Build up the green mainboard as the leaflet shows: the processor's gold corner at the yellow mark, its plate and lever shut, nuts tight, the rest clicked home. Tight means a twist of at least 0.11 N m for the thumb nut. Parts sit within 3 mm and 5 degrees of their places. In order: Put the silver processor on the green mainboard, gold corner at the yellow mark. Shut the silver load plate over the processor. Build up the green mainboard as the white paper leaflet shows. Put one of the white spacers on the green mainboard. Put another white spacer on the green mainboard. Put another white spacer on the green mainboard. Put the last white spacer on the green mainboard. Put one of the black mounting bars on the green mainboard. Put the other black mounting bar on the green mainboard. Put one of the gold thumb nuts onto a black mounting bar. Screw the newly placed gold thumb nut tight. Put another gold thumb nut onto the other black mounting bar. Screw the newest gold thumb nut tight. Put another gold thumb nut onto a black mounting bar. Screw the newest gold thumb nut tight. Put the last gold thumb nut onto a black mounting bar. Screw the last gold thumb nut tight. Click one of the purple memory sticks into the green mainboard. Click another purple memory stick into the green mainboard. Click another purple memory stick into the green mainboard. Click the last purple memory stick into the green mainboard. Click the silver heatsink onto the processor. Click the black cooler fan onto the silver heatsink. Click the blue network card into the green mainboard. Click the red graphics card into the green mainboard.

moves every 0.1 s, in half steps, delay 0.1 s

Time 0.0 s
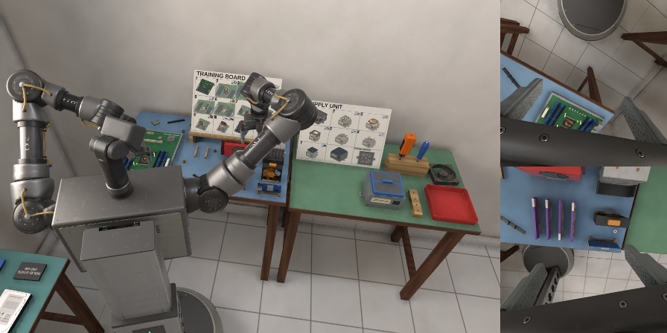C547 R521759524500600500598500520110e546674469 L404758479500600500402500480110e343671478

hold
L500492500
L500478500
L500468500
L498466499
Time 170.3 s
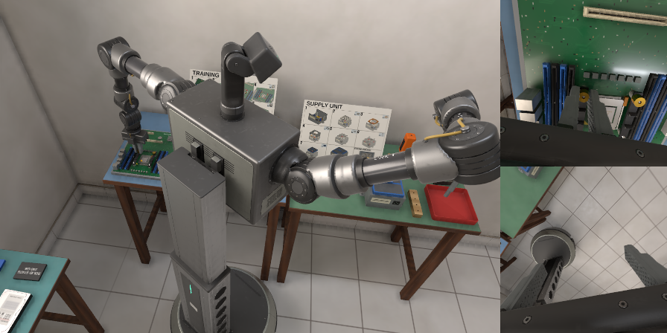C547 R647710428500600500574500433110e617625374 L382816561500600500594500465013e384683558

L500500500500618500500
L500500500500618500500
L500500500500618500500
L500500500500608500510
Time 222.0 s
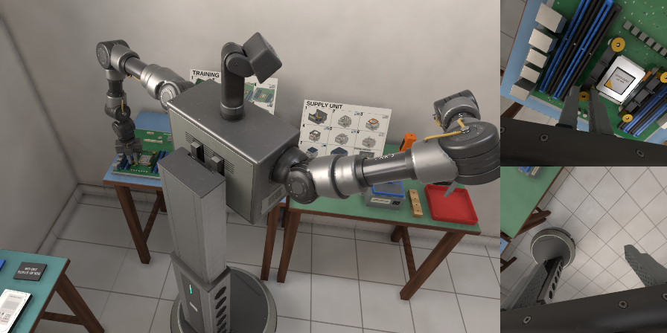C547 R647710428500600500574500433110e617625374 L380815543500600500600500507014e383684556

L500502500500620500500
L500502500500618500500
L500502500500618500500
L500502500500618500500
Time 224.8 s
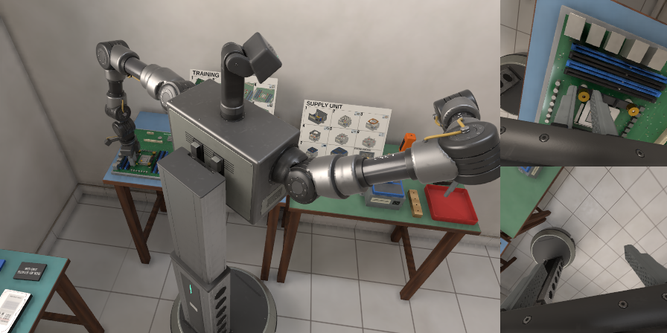C547 R647710428500600500574500433110e617625374 L380815542500600500490500600021e383684556

L500500500500384500500
L500500500500382500500
L500498500500382500500
L500498500500384500500
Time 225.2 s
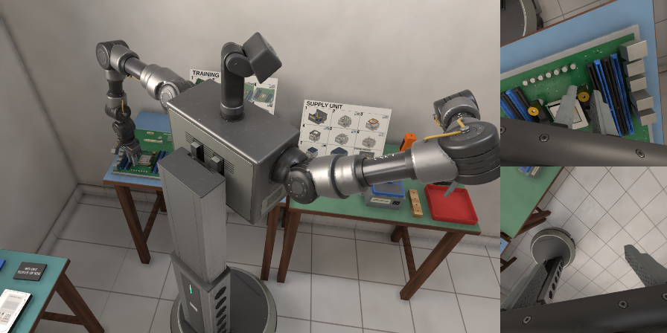C547 R647710428500600500574500433110e617625374 L380815543500600500416500554021e382684556

L498500499500384500500
L498500499500390500488
L500500500500430500500
L502500501500476500500
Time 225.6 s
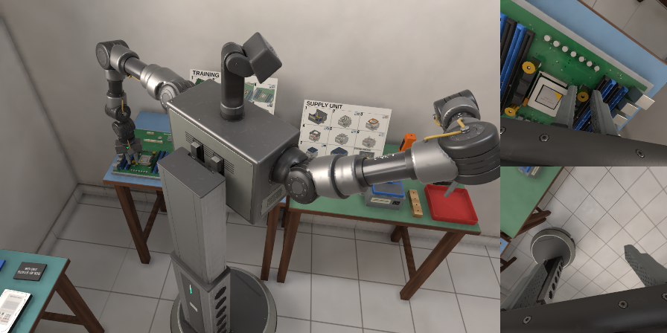C547 R647710428500600500574500433110e617625374 L379815542500600500404500471021e382684556

hold
L500500500500508500500
L500500500500550500495
L500500500500594500500
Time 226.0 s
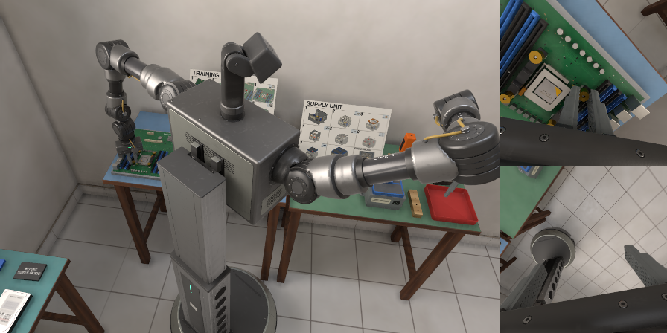C547 R647710428500600500574500433110e617625374 L380815543500600500407500463014e382684556

L500500500500614500500
L500500500500616500500
L500500500500616500500
L500500500500618500500
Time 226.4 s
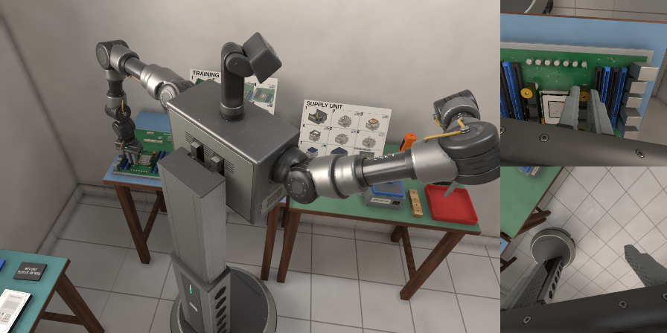C547 R647710428500600500574500433110e617625374 L380815543500600500408500540013e382684556

L500500500500618500500
L500500500500618500500
L500500500500616500500
L500500500500618500500
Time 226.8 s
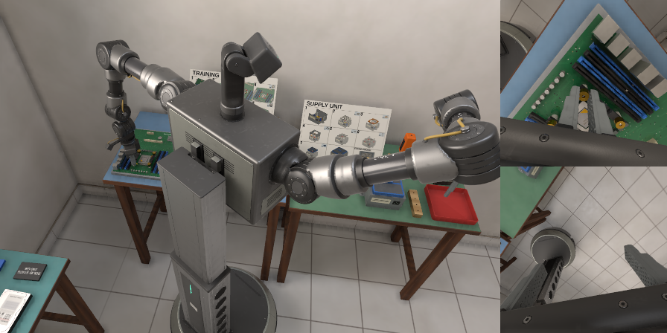C547 R647710428500600500574500433110e617625374 L380815543500600500473500596013e383684556

L500500500500618500500
L500500500500618500500
L500500500500618500500
L500500500500618500500
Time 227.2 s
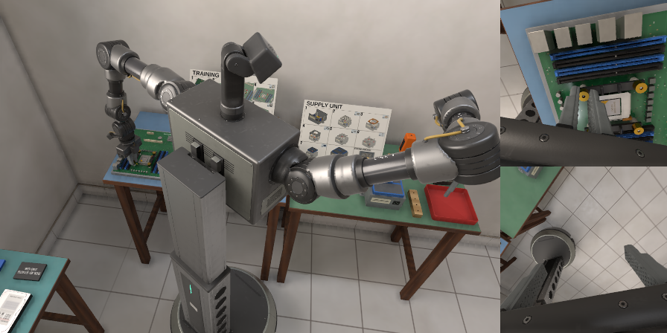C547 R647710428500600500574500433110e617625374 L380815543500600500558500581013e383684556

L500500500500618500500
L500500500500618500500
L500500500500618500500
L500500500500618500500
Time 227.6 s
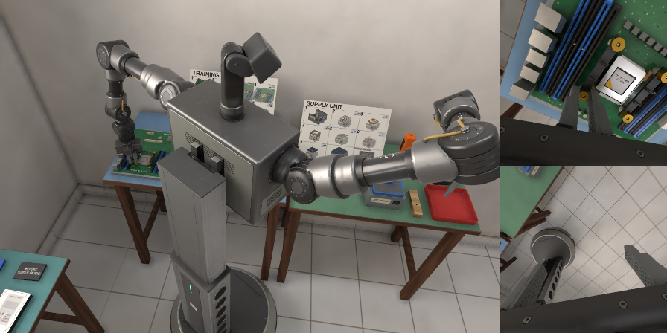C547 R647710428500600500574500433110e617625374 L380815543500600500600500495013e383684556

L500500500500618500500
L500500500500618500500
L500500500500618500500
L500500500500618500500
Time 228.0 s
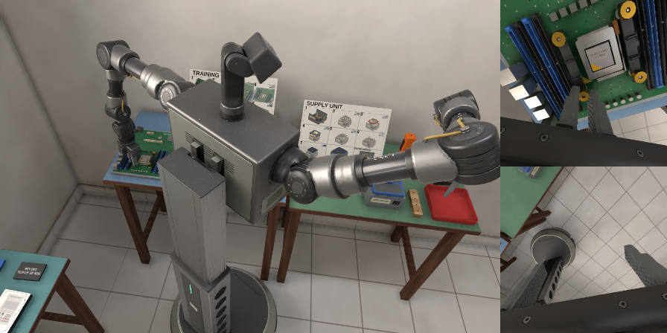C547 R647710428500600500574500433110e617625374 L380815543500600500567500426013e383684557

L500500500500618500500
L500500500500608500510
L500500500500568500508
L500500500500524500500
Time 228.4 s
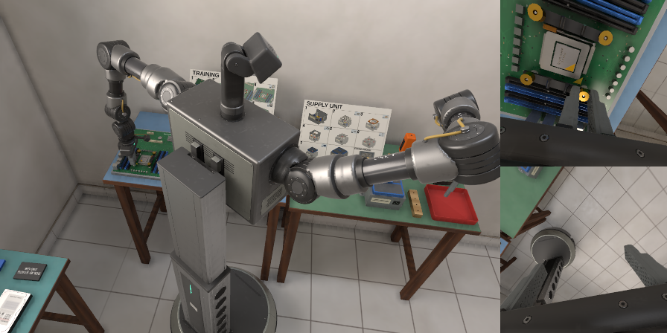C547 R647710428500600500574500433110e617625374 L380815543500600500487500401013e383684557

hold
hold
hold
L499500497500450500500
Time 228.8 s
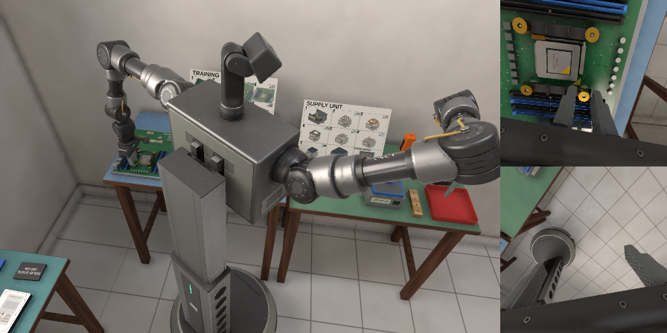C547 R647710428500600500574500433110e617625374 L380815543500600500477500403021e383684557

L499500497500400500500
L500500500500382500500
L500500500500384500500
L500500500500384500500
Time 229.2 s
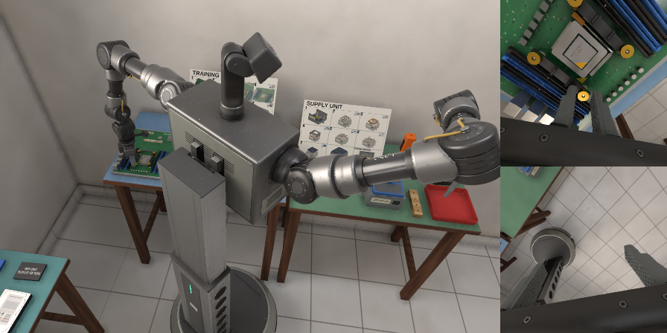C547 R647710428500600500574500433110e617625374 L379815542500600500545500410021e383685557

L500500500500382500500
L500500500500384500500
L500500500500384500500
L500500500500382500500
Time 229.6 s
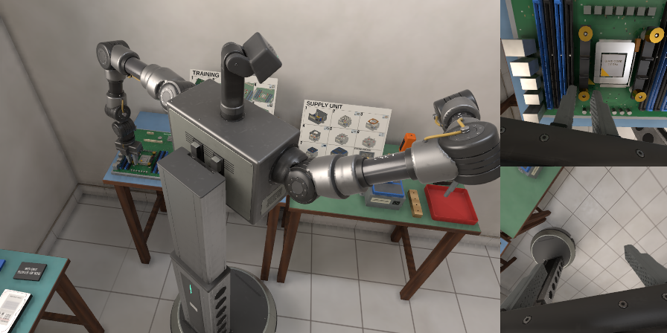C547 R647710428500600500574500433110e617625374 L379815542500600500598500478021e383684556

L500500500500382500500
L500500500500380500500
L500500500500382500500
L500500500500382500500
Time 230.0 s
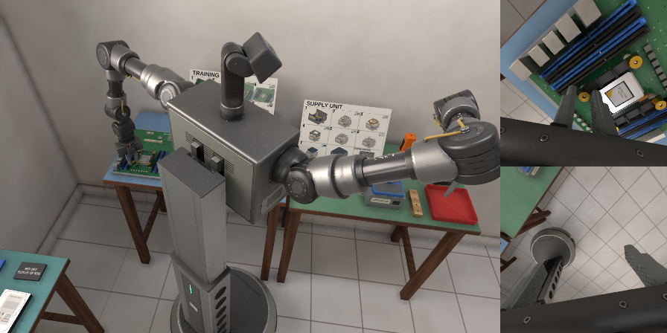C547 R647710428500600500574500433110e617625374 L379816542500600500578500563021e383685556

L500500500499384502500
L500500500499384502500
L502498501500384500500
L500498500500382500500
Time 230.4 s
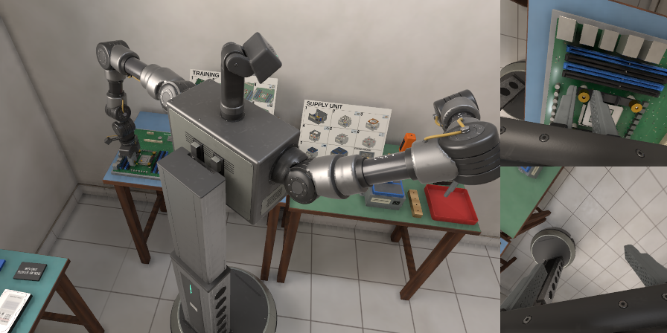C547 R647710428500600500574500433110e617625374 L379816542500600500501500600021e383684556

L500500500500382500500
L500500500500382500500
L500500500500384500500
L500500500500382500500
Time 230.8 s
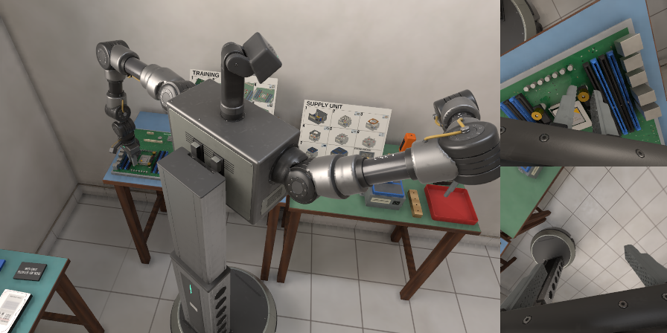C547 R647710428500600500574500433110e617625374 L379815542500600500423500564021e383684556

L500500500500382500500
L500500500500382500500
L500500500500390500488
L501500498500432500500
